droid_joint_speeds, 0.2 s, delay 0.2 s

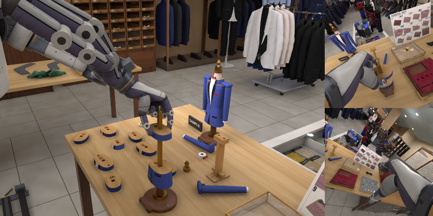R joints 112 99 -79 114 103 -65 -2, 448 -431 1366, 32 11 -94, 89 32 34, 96, tips 15 -12 123, 21 106 124, 4 106 125, -13 107 122, -28 104 102. L joints 53 22 -64 113 18 -97 106, 551 14 1099, 21 -37 -91, -86 -51 0, 28, tips 16 -16 124, 16 -74 126, 6 -45 63, -10 -43 56, -22 -42 51. Torso joints 855. Camera 551 -670 1458, 1 92 -40, 100 -1 0

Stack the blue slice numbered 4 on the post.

[0.00, 0.00, 0.00, 0.00, 0.00, 0.00, 0.00, 0.00, 0.000, 0.000, 0.000, 0.000, 0.000, 0.000, 0.000, 0.000, 0.000, 0.000, 0.000, 0.000, 0.000, 0.000, 0.000, -0.20, 0.02, -0.17, -0.25, -0.24, 0.36, 0.11, 0.86, 0.000, 0.000, 0.000, 0.000, 0.000, 0.000, 0.000, 0.000, 0.000, 0.000, 0.000, 0.000, 0.000, 0.000, 0.000, 0.002]
